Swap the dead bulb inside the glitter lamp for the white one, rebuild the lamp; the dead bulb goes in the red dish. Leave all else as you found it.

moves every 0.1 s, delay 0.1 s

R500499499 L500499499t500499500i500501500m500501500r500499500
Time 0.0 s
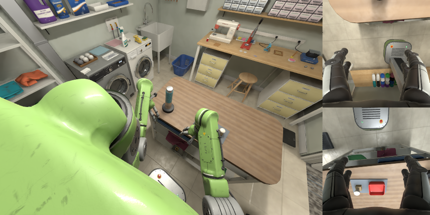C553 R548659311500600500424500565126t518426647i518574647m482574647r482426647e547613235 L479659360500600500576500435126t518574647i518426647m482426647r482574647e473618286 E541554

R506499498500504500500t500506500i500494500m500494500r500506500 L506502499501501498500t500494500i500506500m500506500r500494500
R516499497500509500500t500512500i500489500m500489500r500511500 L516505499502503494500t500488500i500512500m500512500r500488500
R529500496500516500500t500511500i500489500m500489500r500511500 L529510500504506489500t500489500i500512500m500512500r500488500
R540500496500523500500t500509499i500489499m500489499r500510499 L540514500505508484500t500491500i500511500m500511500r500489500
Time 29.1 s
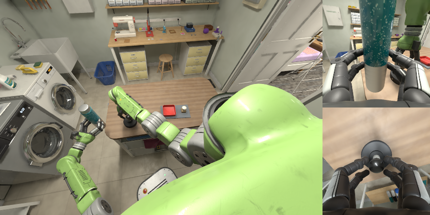C554 R436679361499600500593501462035t518475646i518526647m482526646r482474646e495613309 L395653337519500598598500481051t518533646i518466646m482466646r482532646e442639227 E466554

R502499499500558500500 Li499541483m499541483r499461485
R501499499500558500500 Li499541484m499541483r499461486
R501499499499557500500 Li499541484m499541483r499461486
R501499499500557500500 Li499541483m499541483r499461485
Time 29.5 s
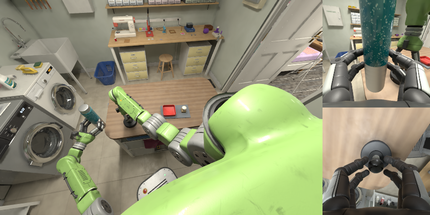C554 R436679361500600500534500406035t518475646i518526647m482526646r482475646e494616309 L395653337519500598598500481051t518533646i518466646m482466646r482532646e442639227 E466554

R502499500500558500500 Li499541483m499541483r499460485
R502499499500558500500 Li499541483m499541483r499460485
R501499499500557501500 Li499541483m499541483r499460485
R501499499500557501500 Li499541483m499541483r498460485
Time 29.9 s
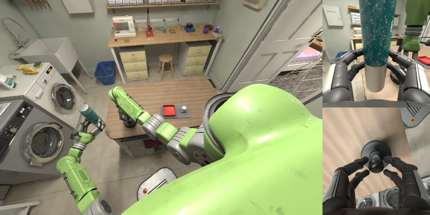C554 R437679361500600500453500412035t518475646i518526647m482526646r482475646e495618309 L395653337519500598598500481051t518533646i518466646m482466646r482533646e442639227 E466554

R501499499500557500500 Li499541483m499541483r498460485
R501499499499558500500 Li499541483m499541483r498460485
R501499499499558500500 Li498541483m498541483r498460485
R502499500500557500500 Li498541483m498541483r498460485
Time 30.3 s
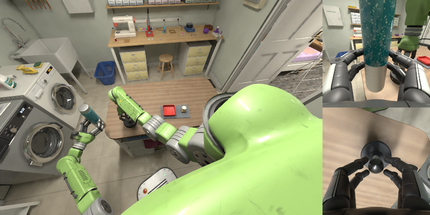C554 R436679361500600500403500476035t518475646i518526647m482526646r482475646e494620310 L395653337519500598598500481051t518533646i518466646m482466646r482533646e442639227 E466554

R502499499500557500500 Li498541483m498541483r498460485
R502499499500558501500 Li498541483m498541483r498460485
R501498499500554501500 Li498541483m498541483r498460485
R501499499500534500500 Li498541483m498541483r498460485
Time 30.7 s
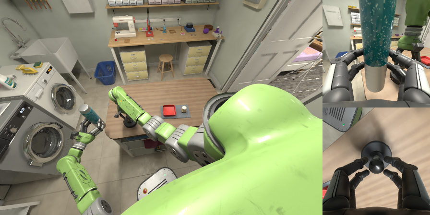C554 R436679361500600500417500555035t518475646i518526647m482526646r482475646e495622310 L395653337519500598598500481051t518533646i518466646m482466646r482533646e442639227 E466554

R501499499500513500500 Li498541483m498541483r498460485
Li498541483m498541483r498460485
Li498541483m498541483r498460485
Rt500502500i500497500m500498501r500502500 Li498541483m498541483r498460485
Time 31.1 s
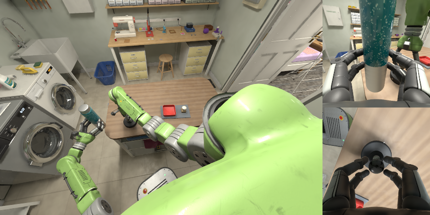C554 R436679361500600500430500571035t518475646i518526647m482526646r482475646e494622310 L395653337519500598598500481051t518533646i518466646m482466646r482533646e442639227 E466554

R502500499t500505500i500495500m500493501r500505500 Li498541483m498541483r498460485
Ri500495500m500494500 Li498541483m498541483r498460485
Rt500505500i500495500m500494500r500505500 Li498541483m498541483r498460485
Rt500504500i500495500m500495500r500505500 Li498541483m498541483r498460485
R501500499500497500500t500501500i500499500m500498500r500501500 Li498541483m498541483r498460485
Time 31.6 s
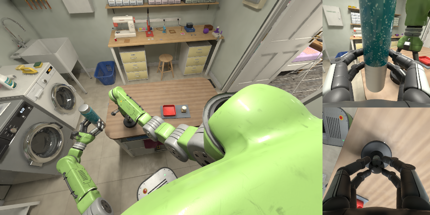C554 R436680361500600500430500571024t518480646i518521647m482521647r482479646e494622310 L395653337519500598598500481051t518533646i518466646m482466646r482533646e442639227 E466554

R502500499500491500500t500506497i500489496m500488495r500510496 Li498541483m498541483r498460485
R502500499500473500500t500514494i500479491m500478490r500521491 Li498541483m498541483r498460485
R502500499501454500500t500517492i500474487m500473487r500526488 Li498541483m498541483r498460485
R501500499501444500500t500519491i500471484m500470484r500529485 Li498541483m498541483r498460485
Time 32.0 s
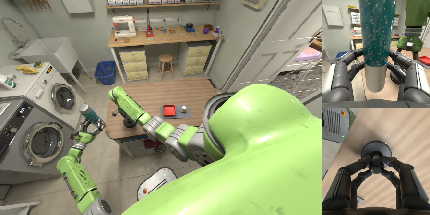C554 R437680361500600500413500550016t519485645i518516646m482517646r482483645e495622309 L395653337519500598598500481051t518533646i518466646m482466646r482533646e442639227 E466554

R501499499500443500500t499521490i500468482m500467482r500533482 Li498541483m498541483r498460485
R502499499500443500500t499523489i500466481m500465480r500535480 Li498541483m498541483r498460485
R502499499500442500500t499523488i500465480 Lt501473491i498541483m498541483r498460485
R501499499500442500500t499522488i500466480 Li498541483m498541483r498460485
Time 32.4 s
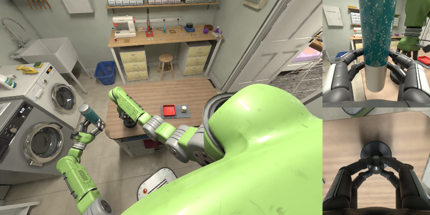C554 R436680361500600500405500470013t519486644i518515645m482516645r482484645e495620309 L395653337519500598598500481051t518533646i518466646m482466646r482533646e442639227 E466554

R501499498500443500500t499520489i500467481m500466481r500533481 Li498541483m498541483r498460485
R501499498501443500500t499520490i500468483m500468482r500532482 Li498541483m498541483r498460485
R501499499501442500500 Li498541483m498541483r498460485
R501499499500442500500 Li498541483m498541483r498460485
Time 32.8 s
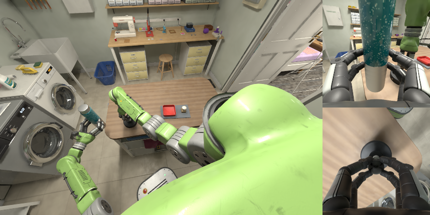C554 R436680361500600500458500409013t520486644i518515645m482515645r482484645e494619309 L395653337519500598598500481051t519532646i518466646m482466646r482533646e442639227 E466554

R501499499500442500500 Li498541483m498541483r498460485
R501499498500442500500 Li498541483m498541483r498460485
R501499498500442500500t499519490i500469483m500469483r500531483 Li498541483m498541483r498460485
R501499499500443500500 Li498541483m498541483r498460485
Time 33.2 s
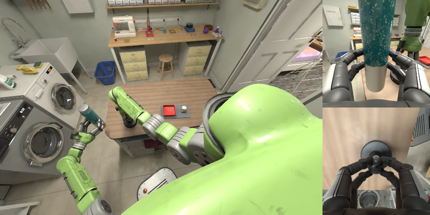C554 R436680361500600500540500408013t520486644i518515645m482515645r482484645e494617310 L395653337519500598598500481051t519532646i518466646m482466646r482533646e442639227 E466554

R501499498501443500500 Li498541483m498541483r498460485
R501499498501443500500 Li499541483m499541483r498460485
R501499498500442500500 Li499541483m499541483r499460485
R501499499500442500500 Li499541483m499541483r499460485
